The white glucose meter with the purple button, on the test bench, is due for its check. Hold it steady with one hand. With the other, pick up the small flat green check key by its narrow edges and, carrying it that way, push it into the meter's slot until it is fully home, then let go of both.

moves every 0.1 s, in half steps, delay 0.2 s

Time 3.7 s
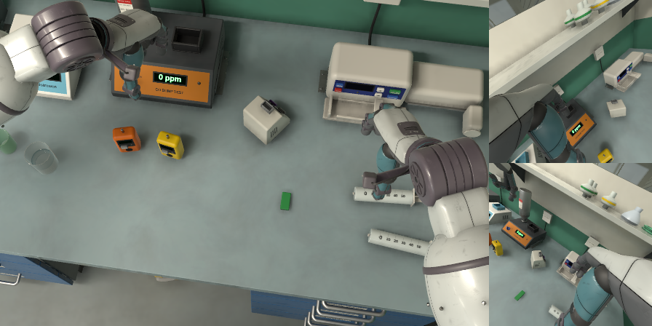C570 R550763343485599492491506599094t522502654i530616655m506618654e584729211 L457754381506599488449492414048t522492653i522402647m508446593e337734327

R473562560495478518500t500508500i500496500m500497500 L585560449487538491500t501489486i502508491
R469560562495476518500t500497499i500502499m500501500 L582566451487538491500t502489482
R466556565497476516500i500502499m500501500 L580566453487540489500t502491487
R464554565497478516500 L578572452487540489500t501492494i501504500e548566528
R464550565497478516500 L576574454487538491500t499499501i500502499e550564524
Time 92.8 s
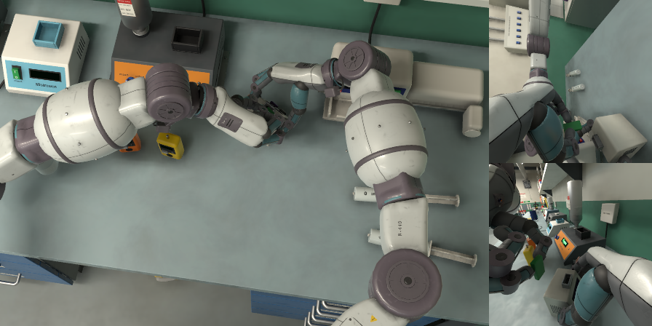C570 R509818391459581458428500569070t522512653i530603655m506603654e563773287 L508794385557556560428498569006t524462633i527427636m509444579e357788341

L500518526507500493500
L503512514t501496499i501504498
Lt501497499i500503498m500500502
L500500500m500501503
Lm500501504
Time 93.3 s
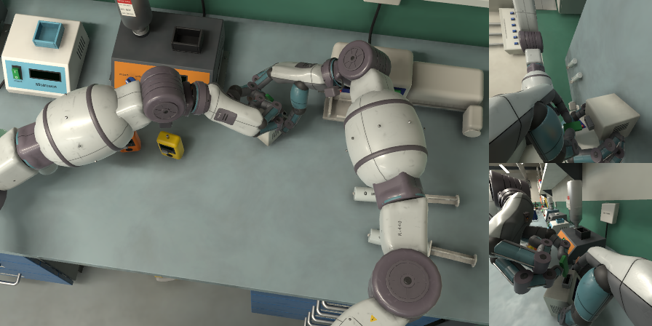C570 R509818391459581458428500569070t522512653i530603655m506603654e563773287 L509797391561548563428499569006t524462633i527427636m509444579e356794340

L498502500498498500500
L500510500494496498500
L500518500491494493500
L500516500
hold
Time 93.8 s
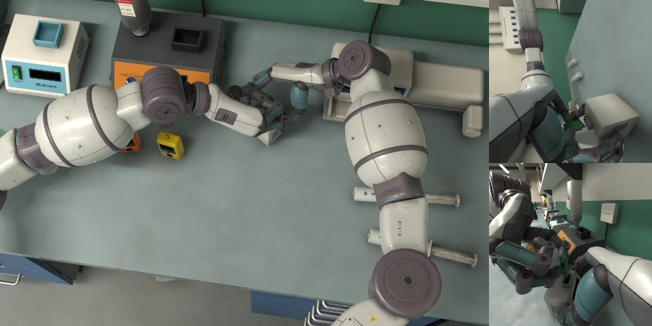C570 R509818391459581458428500569070t522512653i530603655m506603654e563773287 L508798391560549563427502568005t525462633i527427636m509445583e356796340

L500498500
hold
hold
L500502500500502500500
L500502500502502500500
L500502500502502500500
